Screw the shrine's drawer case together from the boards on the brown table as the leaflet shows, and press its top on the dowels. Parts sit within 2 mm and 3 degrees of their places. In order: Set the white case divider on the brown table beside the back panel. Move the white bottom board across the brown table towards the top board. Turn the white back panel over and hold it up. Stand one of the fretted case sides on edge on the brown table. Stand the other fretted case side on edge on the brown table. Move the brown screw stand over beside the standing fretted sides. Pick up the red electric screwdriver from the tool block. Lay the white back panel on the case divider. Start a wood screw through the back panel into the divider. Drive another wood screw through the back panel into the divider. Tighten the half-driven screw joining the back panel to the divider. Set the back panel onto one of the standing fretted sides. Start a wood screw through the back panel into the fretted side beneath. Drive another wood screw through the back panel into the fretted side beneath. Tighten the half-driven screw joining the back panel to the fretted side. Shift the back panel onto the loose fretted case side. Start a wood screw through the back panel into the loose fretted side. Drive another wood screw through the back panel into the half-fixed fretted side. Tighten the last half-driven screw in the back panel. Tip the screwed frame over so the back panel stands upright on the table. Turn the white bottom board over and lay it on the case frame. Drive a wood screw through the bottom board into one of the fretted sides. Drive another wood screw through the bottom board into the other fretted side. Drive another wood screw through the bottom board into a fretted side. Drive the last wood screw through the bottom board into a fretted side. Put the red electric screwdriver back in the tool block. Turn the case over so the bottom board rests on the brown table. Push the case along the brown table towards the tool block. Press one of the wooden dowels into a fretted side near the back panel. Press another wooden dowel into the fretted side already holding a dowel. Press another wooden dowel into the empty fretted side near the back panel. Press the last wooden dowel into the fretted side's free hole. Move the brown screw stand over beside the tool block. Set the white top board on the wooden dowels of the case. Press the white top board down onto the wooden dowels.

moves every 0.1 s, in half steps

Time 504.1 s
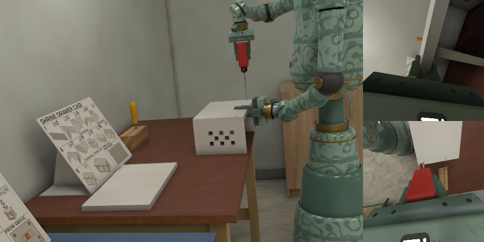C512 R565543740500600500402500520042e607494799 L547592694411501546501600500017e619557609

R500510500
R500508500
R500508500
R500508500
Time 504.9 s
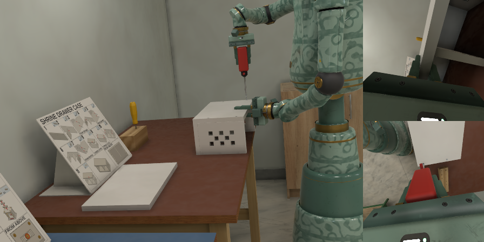C512 R565547740500600500402500520042e608496798 L547592694411502546502600500017e619557609

R501508498
R500496500
hold
R500498500
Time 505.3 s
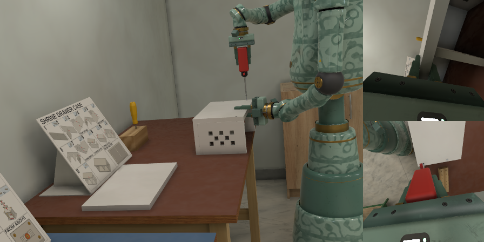C512 R565547740500600500402500520042e608496798 L547592694411502546502600500017e619557609

hold
hold
hold
hold
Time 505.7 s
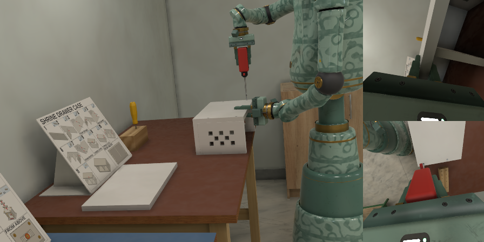C512 R565548740500600500402500520042e608496798 L547592694411502546502600500017e619557609

R500502500
R502510501
R503516503
R503520503
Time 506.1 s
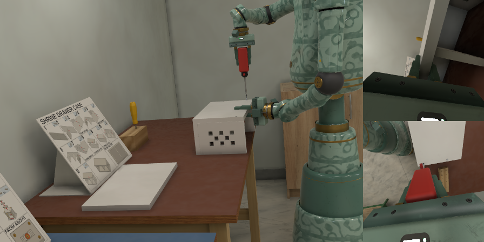C512 R565548740499600500402499520042e608496798 L547592694411501546501600500017e618557609

R505524504
R503524505
R503526505 L500506500
hold
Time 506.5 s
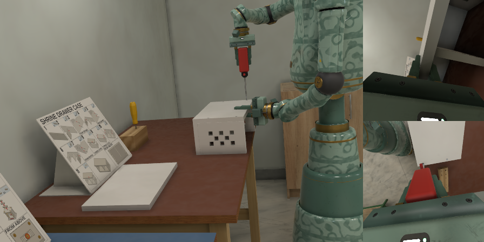C512 R566548740499600500402499520042e609496799 L547592694411501546501600500017e618557609

hold
R503526503
hold
R503526503
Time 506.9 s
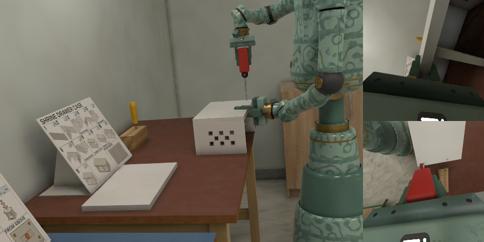C512 R566548740499600500402499519042e609497799 L547592694411501546501600500017e618557609

hold
R502526504 L500504500
hold
R503526503
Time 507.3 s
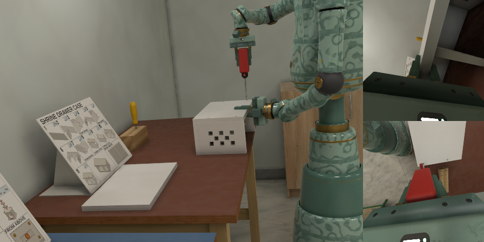C512 R566549740499600499402499519042e609497799 L547592694411502546502600500017e618557609

R503526503
R503526503501502498500
hold
R502526504 L500506500
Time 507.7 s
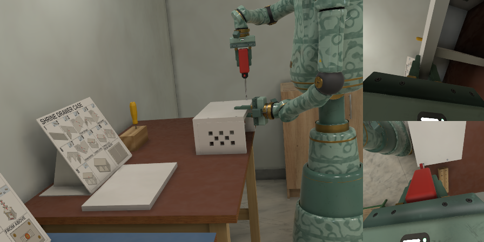C512 R566549740498600500402498519042e610497799 L547592694411502546502600500017e618557609

hold
R502526504
hold
R500526503
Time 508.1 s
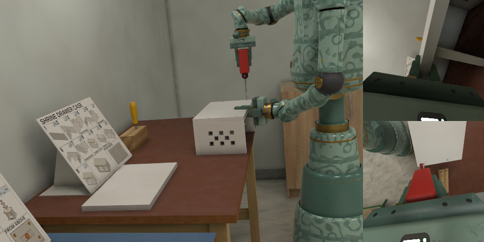C512 R566550740498600499402499519042e610497799 L547592694411501546502600500017e618557609

hold
R502526504
R502526504
hold
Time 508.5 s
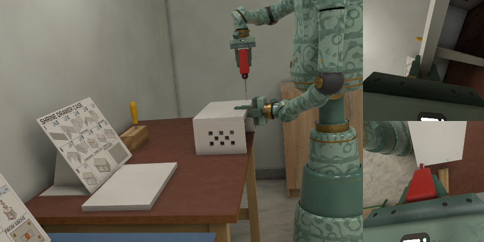C512 R566550740498600499402499519042e610497799 L547592694411501546502600500017e618557609

R502526504
R502526504
hold
hold
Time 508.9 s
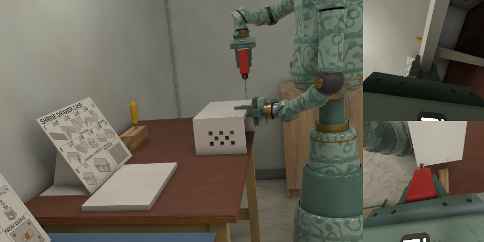C512 R566550740498600499402499519042e610498799 L547592694411501546502600500017e618557609

hold
hold
hold
R500524503
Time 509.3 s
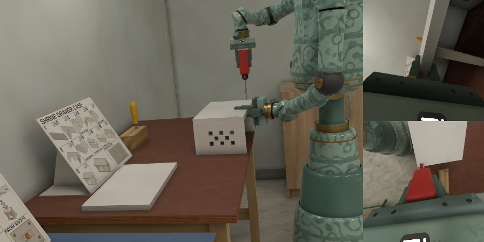C512 R566551740498600499402499519042e610498799 L547592694411501546502600500017e618557609

R502524501
R502526501
hold
R502526504
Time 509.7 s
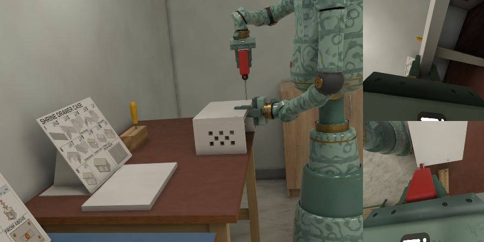C512 R566551740498600500402499519042e609498798 L547592694411501546502600500017e618557609

R503526503
R502528501
hold
hold
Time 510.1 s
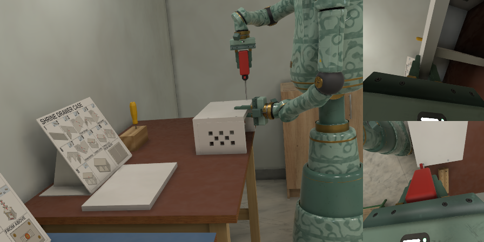C512 R566551740498600500402498519042e609498798 L547592694411501546502600500017e618557609

hold
R502526504
hold
R503526503
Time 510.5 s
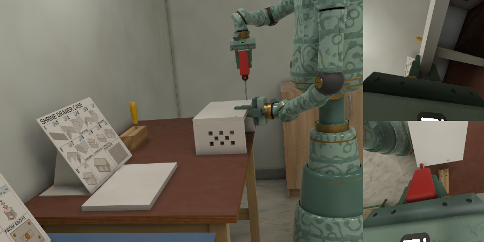C512 R566552740498600500402498518042e610498798 L547592694411501546502600500017e618557609

R502528501
hold
hold
hold
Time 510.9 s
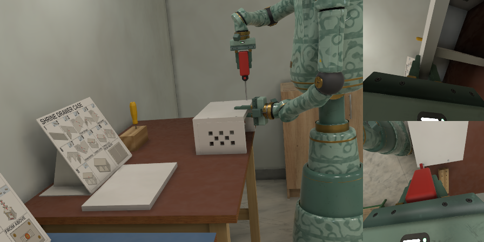C512 R566552740498600500402498518042e609498798 L547592694411501546502600500017e618557609

L500504500
R502526504
R503528503
L500506500
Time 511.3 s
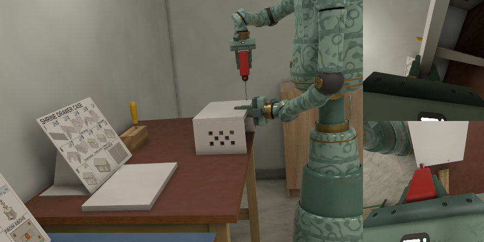C512 R566552740498600500402499518042e610499798 L547592694411502546502600500017e618557609

hold
hold
R500526503
hold
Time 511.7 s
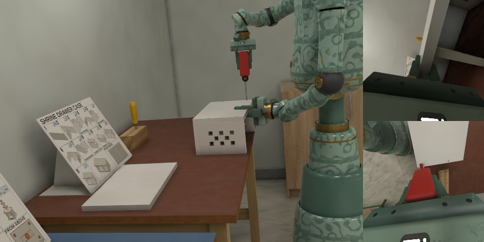C512 R566553740498600500402498518042e610499798 L547592694411501546502600500017e618557609

R502526504
R503528503
hold
hold
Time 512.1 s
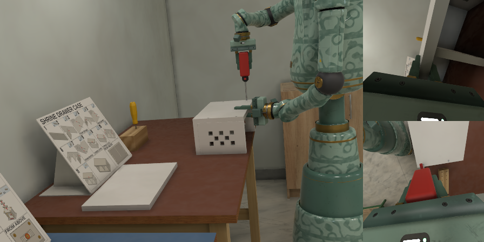C512 R566553740498600500402498518042e610499798 L547592694411501546502600500017e618557609

R500526503
hold
R500526503
R503528503
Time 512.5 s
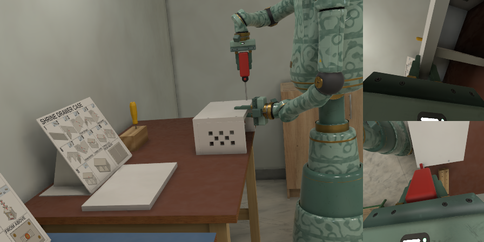C512 R566553740499600500402499518042e610499798 L547592694411501546502600500017e618557609

hold
hold
hold
hold
